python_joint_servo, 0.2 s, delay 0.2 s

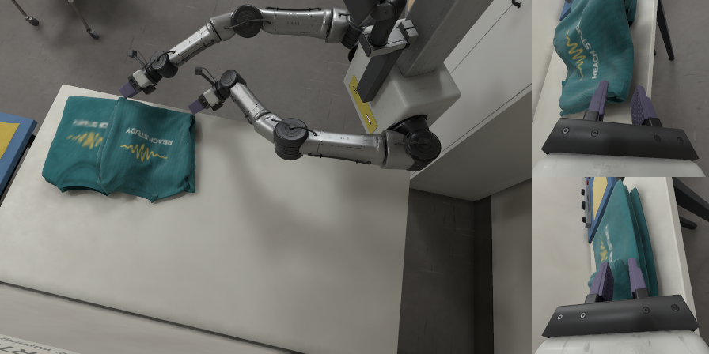R joints 95 22 -137 39 39 3 -28, 863 -315 94, 91 16 -38, -24 -53 -81, 26. L joints 86 -19 -106 57 -150 73 46, 642 -209 61, 89 4 -46, -34 -63 -70, 38. Torso joints 175. Base. Camera 617 484 1138, -13 -31 -94, -96 29 3
right.servo_j([1.666, 0.387, -2.390, 0.688, 0.673, 0.049, -0.495])
right.gripper.move(0.026)
left.servo_j([1.504, -0.336, -1.859, 0.997, -2.615, 1.279, 0.806])
left.gripper.move(0.038)
torso.move(0.175)
base.move(0.000, 0.000, 0.000)

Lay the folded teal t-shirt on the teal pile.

right.servo_j([1.892, 0.454, -2.541, 1.038, 0.737, -0.100, -0.397])
right.gripper.move(0.023)
left.servo_j([1.609, -0.252, -1.781, 1.230, -2.454, 1.391, 0.662])
left.gripper.move(0.025)
